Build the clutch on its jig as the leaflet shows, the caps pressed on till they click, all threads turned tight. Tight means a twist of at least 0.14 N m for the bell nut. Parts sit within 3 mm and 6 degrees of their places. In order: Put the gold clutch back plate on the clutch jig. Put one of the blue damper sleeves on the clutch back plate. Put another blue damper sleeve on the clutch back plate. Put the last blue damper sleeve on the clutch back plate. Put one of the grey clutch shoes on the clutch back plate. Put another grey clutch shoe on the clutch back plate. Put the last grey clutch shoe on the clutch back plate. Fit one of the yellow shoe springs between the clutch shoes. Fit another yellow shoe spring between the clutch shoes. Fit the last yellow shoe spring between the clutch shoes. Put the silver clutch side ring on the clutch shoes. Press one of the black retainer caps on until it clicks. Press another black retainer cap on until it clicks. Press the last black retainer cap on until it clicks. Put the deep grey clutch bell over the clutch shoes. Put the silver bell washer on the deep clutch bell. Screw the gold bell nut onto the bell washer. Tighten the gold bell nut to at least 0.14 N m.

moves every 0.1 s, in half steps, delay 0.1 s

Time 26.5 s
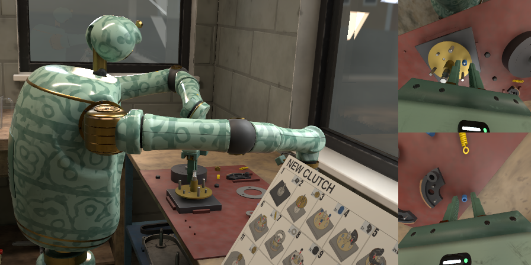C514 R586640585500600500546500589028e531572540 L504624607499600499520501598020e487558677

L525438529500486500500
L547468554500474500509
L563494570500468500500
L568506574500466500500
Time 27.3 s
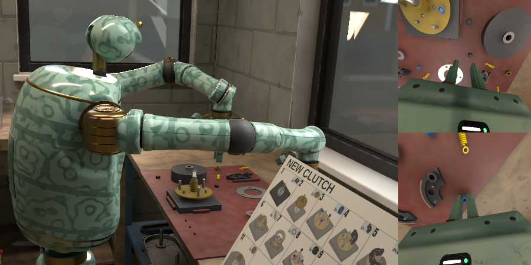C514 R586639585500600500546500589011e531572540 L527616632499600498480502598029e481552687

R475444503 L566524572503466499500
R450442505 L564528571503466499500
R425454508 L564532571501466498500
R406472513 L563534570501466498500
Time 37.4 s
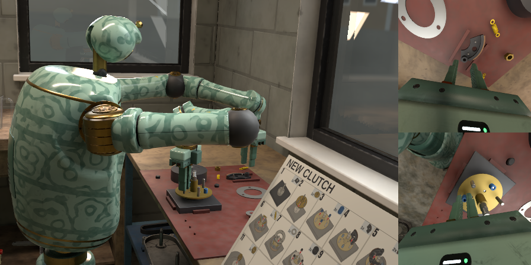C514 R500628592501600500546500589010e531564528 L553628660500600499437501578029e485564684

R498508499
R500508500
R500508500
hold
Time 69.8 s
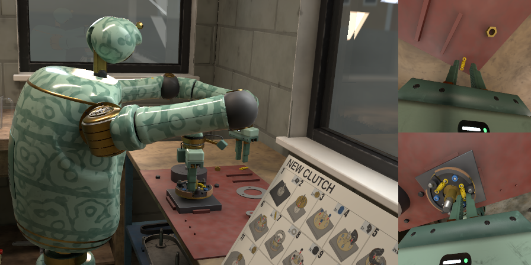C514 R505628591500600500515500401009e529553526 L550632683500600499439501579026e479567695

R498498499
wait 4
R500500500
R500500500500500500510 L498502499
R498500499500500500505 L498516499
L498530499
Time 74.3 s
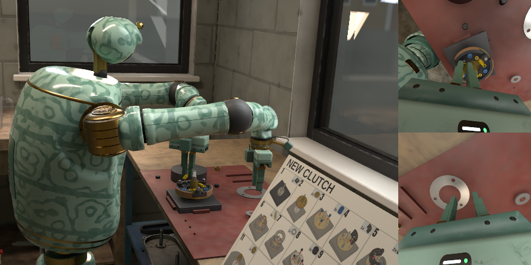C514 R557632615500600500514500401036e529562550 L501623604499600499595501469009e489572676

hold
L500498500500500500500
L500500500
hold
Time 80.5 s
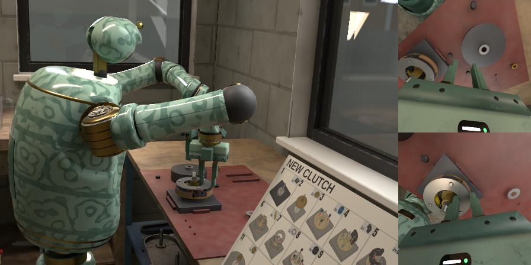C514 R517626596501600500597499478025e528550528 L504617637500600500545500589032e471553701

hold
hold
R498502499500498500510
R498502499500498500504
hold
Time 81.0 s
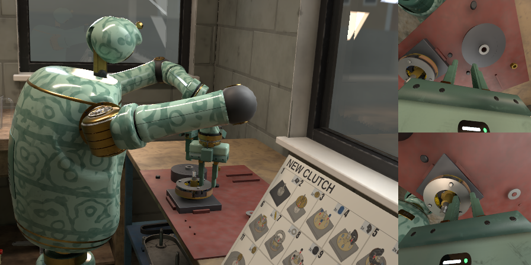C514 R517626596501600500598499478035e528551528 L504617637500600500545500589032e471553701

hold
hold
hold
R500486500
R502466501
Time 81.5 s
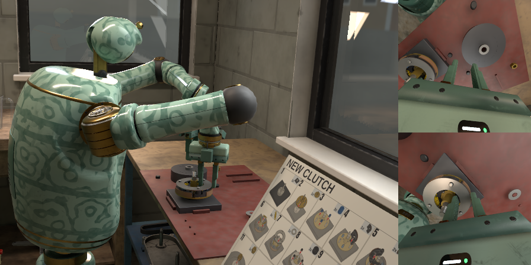C514 R517626596501600500598499479029e528551528 L504617637500600500545500589032e471553701

R526458507500482500500
R564464513500454500500
R595474517499436502503 L510504499
R606482522500428500500 L529514499
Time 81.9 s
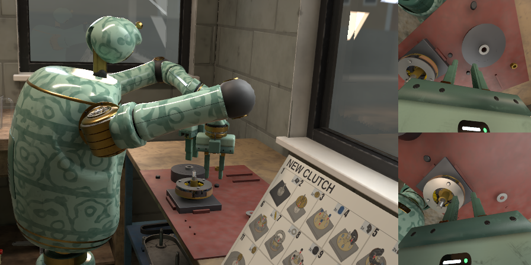C514 R524619598501600500600499495029e527547528 L504617637500600500545500589032e471553701

R608488523500424500500 L553528497
R609496521500424500500 L573544495
R603504520501428498500 L579552494498498499500
R592510518501436498500 L573552495
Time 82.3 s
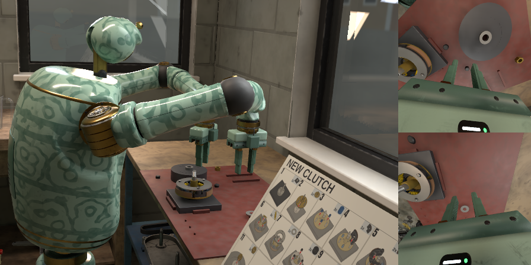C514 R547616602499600500588501548032e527547535 L515623636499600500545500589032e476559696

R564508513501456498500 L550538498
R527504505501480498500 L520518498
L504502498
hold
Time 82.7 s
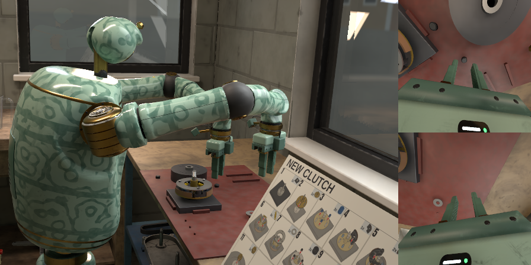C514 R561618605499600500567501574032e528551542 L526632635499600499544501590032e481566691

hold
L498516499
L498532499
L498534499
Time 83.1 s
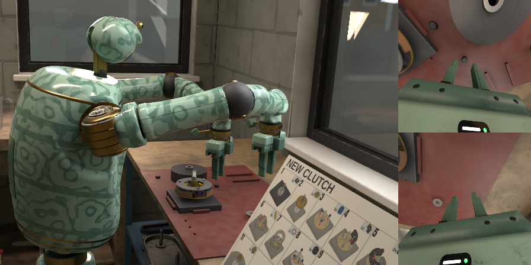C514 R561618605499600500567500574032e528551542 L526633635500600499544501590032e481567691

R500498500 L500528500
L498520499
L498510499
hold
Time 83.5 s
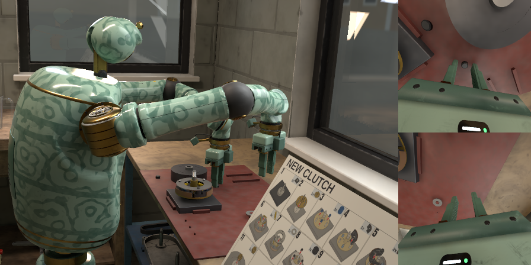C514 R561618605499600500567500574032e528551542 L526640635500600499544501590032e481571691

hold
L500500500500500500475
hold
hold
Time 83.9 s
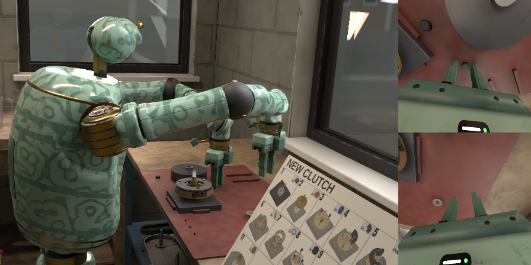C514 R561617605499600500567500574032e528551542 L526640635500600499544501590015e481571691

hold
L497496501
L497480501
L499462497
L493446484
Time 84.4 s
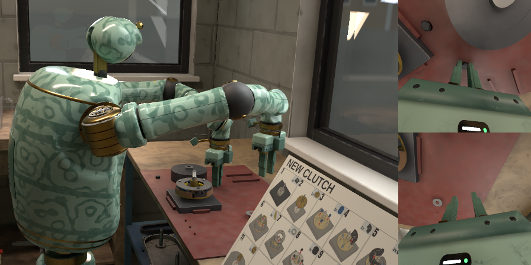C514 R561618605499600500567500574032e528551542 L526639635500600499544501590014e481570691

L486440466
L476446443
L468456425
L464464416
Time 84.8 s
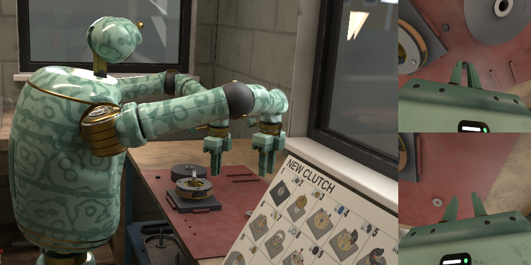C514 R561617605499600500567500574032e528551542 L523627628500600499544501590014e483562688

L465470418
L467486427
L473502440
L484504465
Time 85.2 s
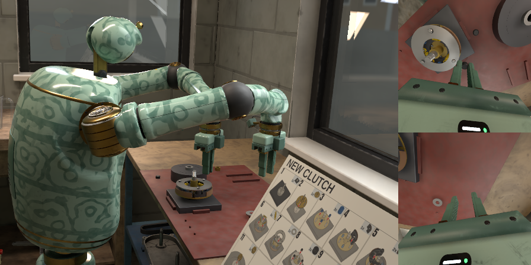C514 R561617605499600500567500574032e528551542 L515621611500600500544501590014e487555677

L496500488
hold
hold
hold
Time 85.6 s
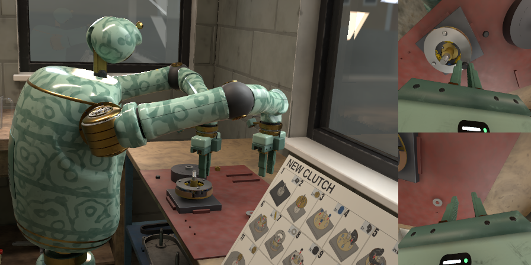C514 R561618605499600500567500574032e528551542 L514622606499600499545501590014e488555673

L500502500
L499506502
L499508502
L498508499
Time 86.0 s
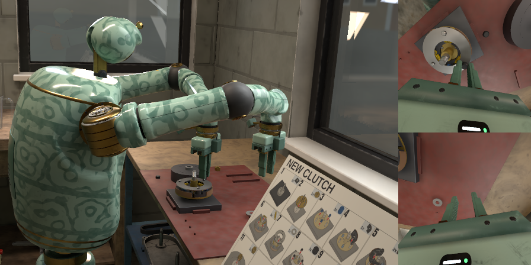C514 R561618605499600500567500574032e528551542 L514623606499600499545501590014e488555673

L498508499
L498508499
L499508502
L499508502
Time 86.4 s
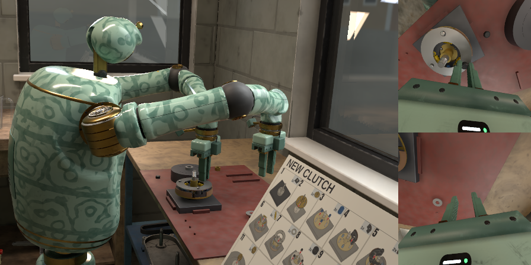C514 R561617605499600500567500574032e528551542 L514624606500600499545501590014e489557673

L499512502
L499516502
hold
L500500500500500500500
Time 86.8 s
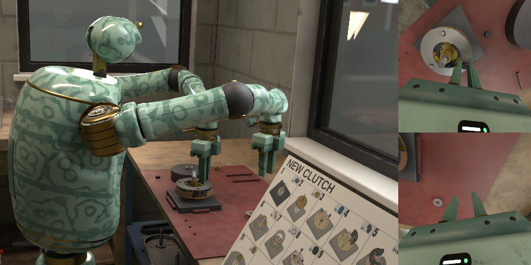C514 R561617605500600500567500574032e528551542 L514625606500600499544501590014e489557673

hold
hold
hold
hold
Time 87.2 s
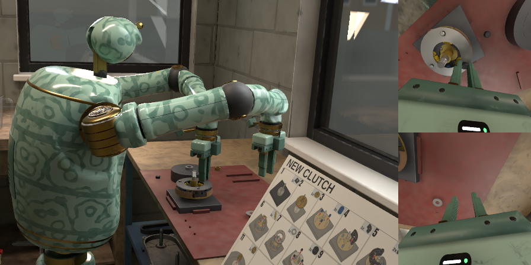C514 R561617605500600500567500574032e528551542 L514625606500600499544501590014e489557673

hold
L499500502500500500510
hold
hold
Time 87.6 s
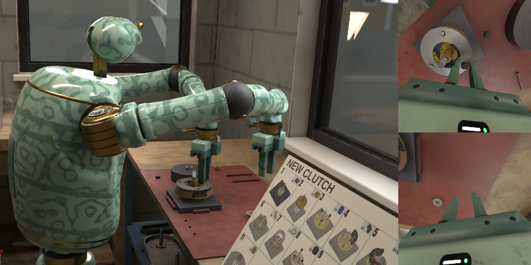C514 R561617605499600500567500574032e528551542 L514625606500600499544501590024e489557674

hold
L498490499
L498472499
L492462509500508500500
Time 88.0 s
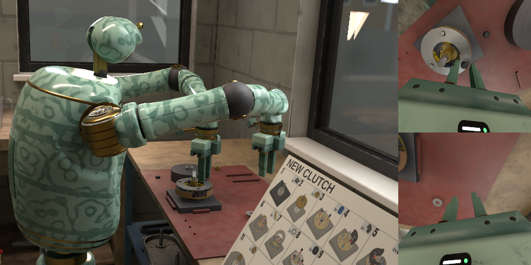C514 R561618605499600500567500574032e528551542 L514623606500600499544501590024e488556674

L478468533500528500500
L464488556500548500503
L459524569502556501500
L459552564502554501500
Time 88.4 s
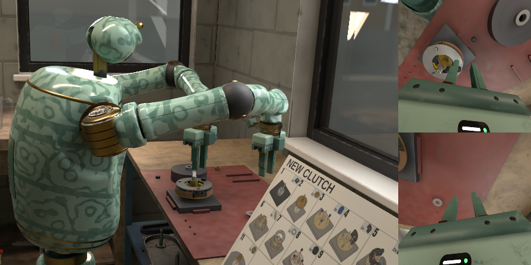C514 R561617605500600500567500574032e528551542 L508619615500600498565501576027e485554681

L468566549502542501500
L480558530502526501500
L490530513
L496506502500502500500
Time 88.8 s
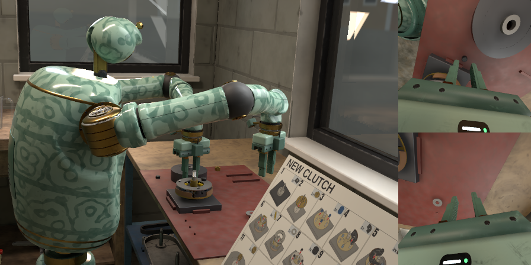C514 R561618605499600500567500574032e528551542 L503632624500600499583501556027e480566692

hold
hold
L501516498
L501532498
L498534499e501534498
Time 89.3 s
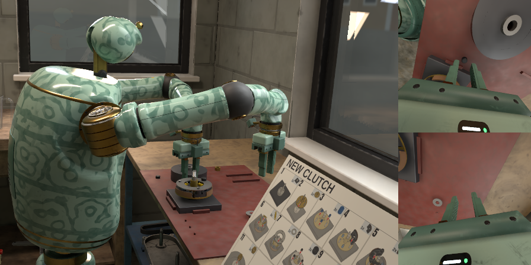C514 R561617605500600500567500574032e528551542 L503633624500600499583501555027e480568693

L498528499
L498520499
L498512499
L500504500
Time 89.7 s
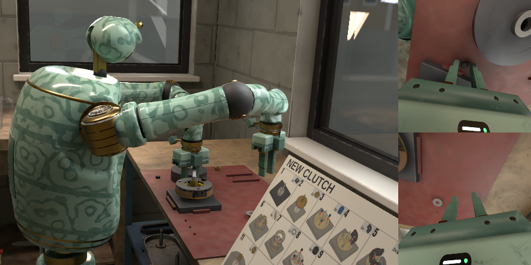C514 R561617605500600500567500574032e528550542 L503640624499600499583501556027e480573692

L500500500
hold
L498500499500500500480
hold
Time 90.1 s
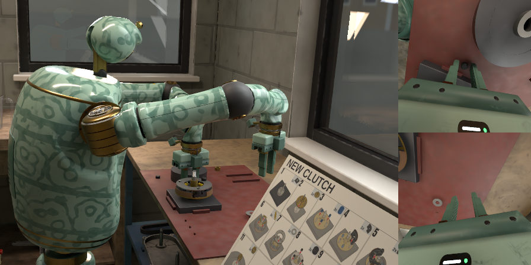C514 R561618605499600500567500574032e528551542 L503640624500600499583501556027e480574692

hold
hold
L500496500
L500482500
L499462497
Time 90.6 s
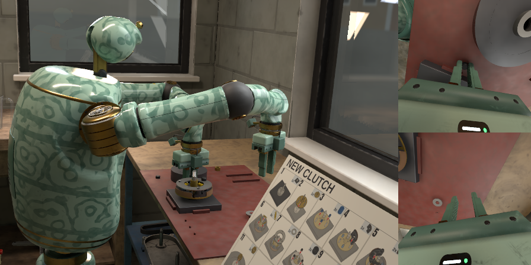C514 R561618605499600500567500574032e528551542 L503640624499600499583501556014e480574692

L501440487
L504424474
L506420459
L509424447
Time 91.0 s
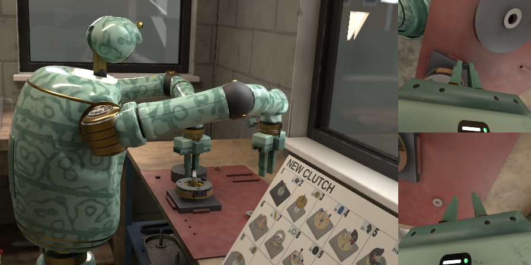C514 R561618605499600500567500574032e528550542 L504626620500600499583501555014e482565690

L509430438
L512436430
L514452419
L516472416
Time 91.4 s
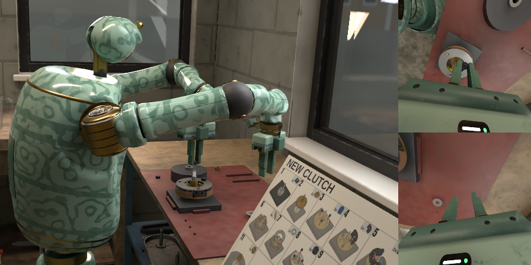C514 R561618605499600500567500574032e528551542 L506611606499600499583501555014e486552678

L514510422e524514428
L512542433
L507560453
L504560474
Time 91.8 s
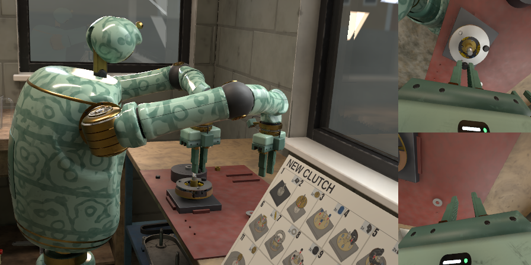C514 R561618605499600500567500574032e528551542 L509615590498600500583501555014e491553661

L500538488
hold
hold
hold
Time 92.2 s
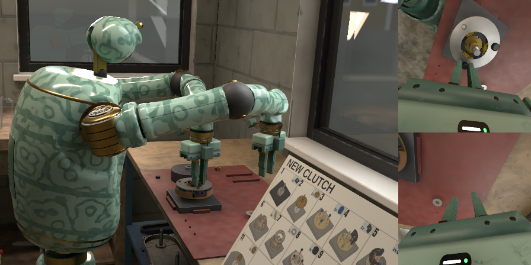C514 R561617605499600500567500574032e528551542 L509622588499600499583501555014e493559658

L500502500
L499504502
L499506502
L499508502
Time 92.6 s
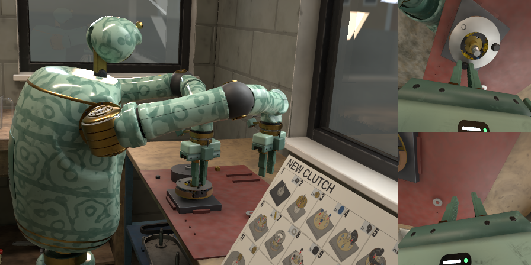C514 R561618605499600500567500574032e528551542 L509623588499600499583501555014e493559658

L498508499
L498508499
L500508500
L500508500
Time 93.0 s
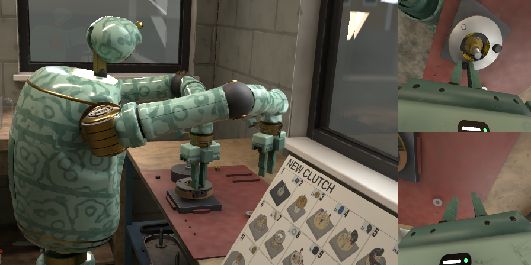C514 R561618605499600500567500574032e528551542 L509625588499600499583501555014e493560658

L499510502
L499514502
L499514502
L500500500500500500500
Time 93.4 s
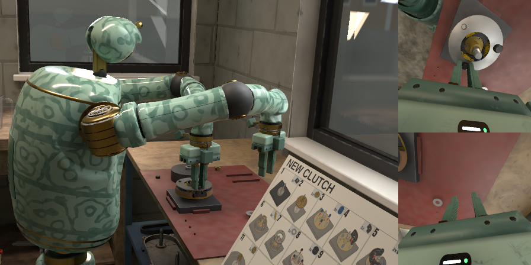C514 R561617605500600500567500574032e528551542 L509625588499600499583501555014e493561658

hold
hold
hold
hold
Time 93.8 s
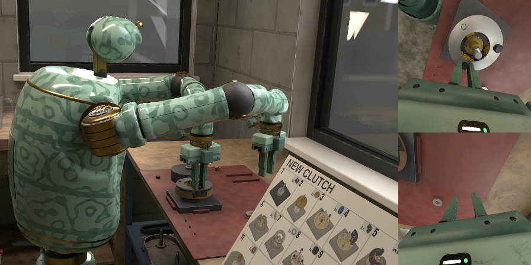C514 R561617605499600500567500574032e528551542 L509625588499600499583501555014e493561658

hold
L499500502500500500510
hold
hold
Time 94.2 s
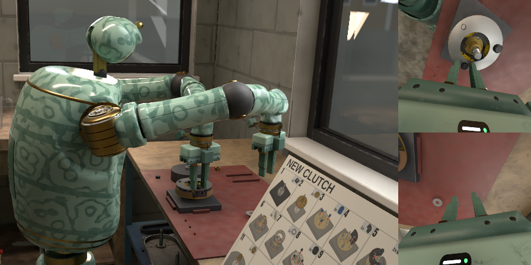C514 R561618605499600500567500574032e528551542 L510625588499600499583501556024e493561658

hold
L498496499
L497482501
L498462503
L500440523501494498500
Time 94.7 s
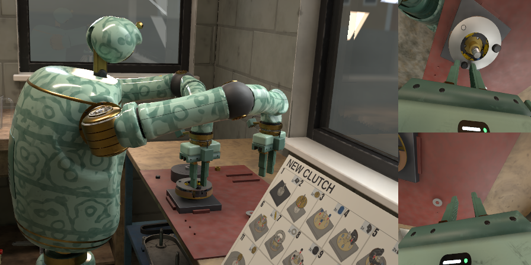C514 R561618605499600500567500574032e528551542 L509622588499600499583501555024e493560658

L501428549502488501520
L499448576502482501500
L500478598500478500500
L500498608500476500500
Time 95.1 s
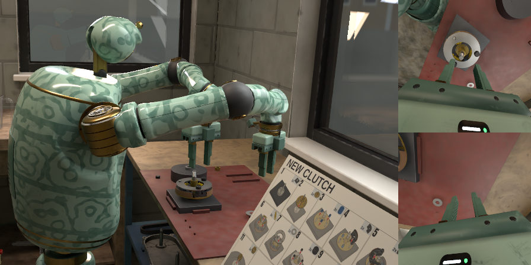C514 R561617605499600500567500574032e528551542 L510611601500600499577501564044e489550667

L499504609502476501500
L499504609502476501500e455510590
L499504609502476501500
L499506609502476501500
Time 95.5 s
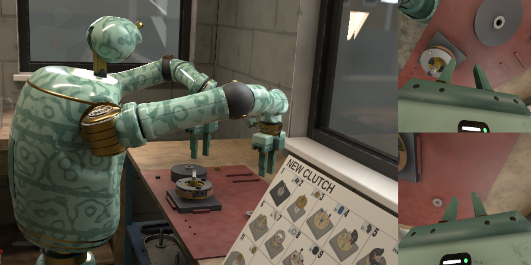C514 R561618605499600500567500574032e528551542 L510611624500600499564501577044e480550688

R497498501 L499506609502474501500
R484498507 L499506609502474501500
R464498518 L499506609502476501500
R438498533 L499506609502476501500
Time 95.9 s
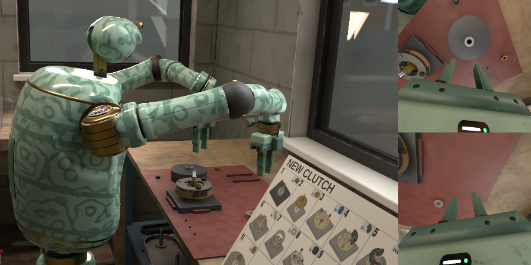C514 R559617606499600500567500574032e528550542 L510613648500600499549501587044e467552704

R418496544 L501508608503476499500
R405496550 L499510607503476499500
R402500551 L499512607502476501500
R401504552 L499514598502478501500
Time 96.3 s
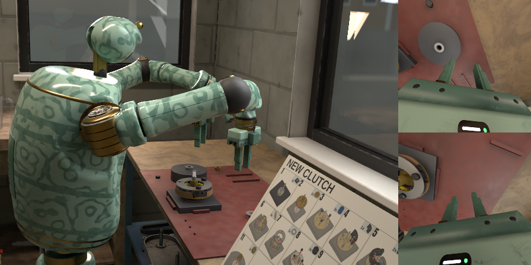C514 R541617616500600500567500574032e527548546 L510615672500600500532500595044e454556714

R401506552 L499512583503482499500
R402510551 L500506551503488499500
R403512549 L500502519
R403516549
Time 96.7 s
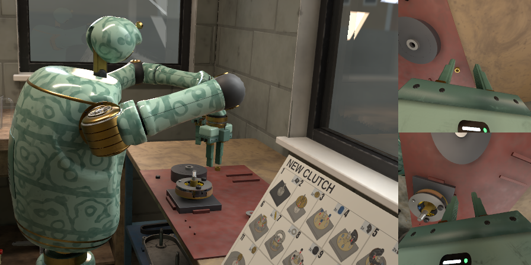C514 R520619628500600500567500574032e524548556 L510617687500600500521500598044e446559719

R405520550
R404522552
R404522552 L498498499
R405522550
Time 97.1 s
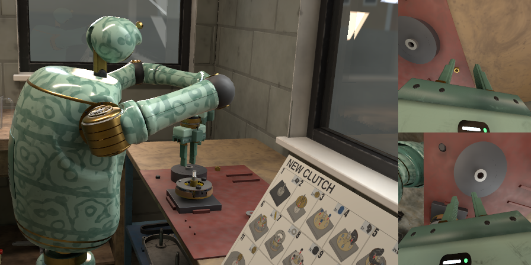C514 R499624639500600500567500574032e519550570 L511617687500600501521499598044e446559719

R406522548
R416526543
R432532536
R459524522
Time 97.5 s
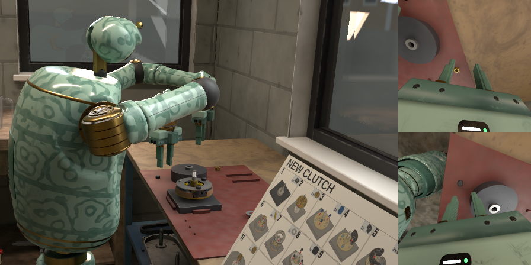C514 R480629649500600500567500574032e509554584 L510617687500600501521499598044e446559719

R484508507
hold
hold
hold
